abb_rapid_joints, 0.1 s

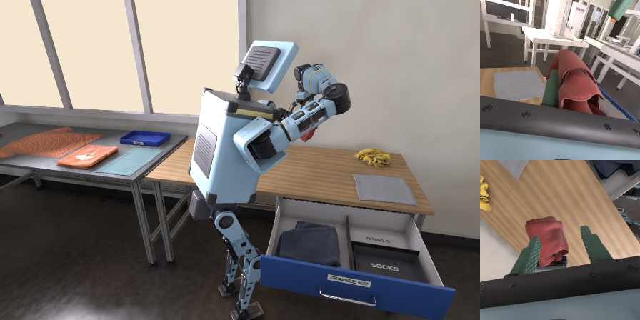R joints 134 16 -85 97 105 -99 152, 423 -20 616, 22 -3 -97, -91 -36 -20, 62. L joints 100 52 -95 116 -143 -6 -134, 490 37 524, 35 -93 -5, -93 -36 1, 6. Torso joints 479. Base. Camera -472 -1144 1031, 36 82 -44, 91 -42 -3
T_ROB_R: MoveAbsJ [134.2,15.6,-84.6,97.0,105.4,-98.9,151.7], vmax, fine, tool0;
T_ROB_R: g_MoveTo 62.2;
T_ROB_L: MoveAbsJ [100.5,51.8,-94.9,116.4,-143.0,-5.6,-134.4], vmax, fine, tool0;
T_ROB_L: g_MoveTo 6.4;
Set_torso [479.3];
Set_base [0.0,0.0,0.0];

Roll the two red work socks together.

T_ROB_R: MoveAbsJ [134.9,19.5,-85.3,97.0,106.2,-99.5,147.9], vmax, fine, tool0;
T_ROB_R: g_MoveTo 64.7;
T_ROB_L: MoveAbsJ [100.1,51.7,-95.0,116.1,-143.1,-5.8,-134.5], vmax, fine, tool0;
T_ROB_L: g_MoveTo 5.6;
Set_torso [480.6];
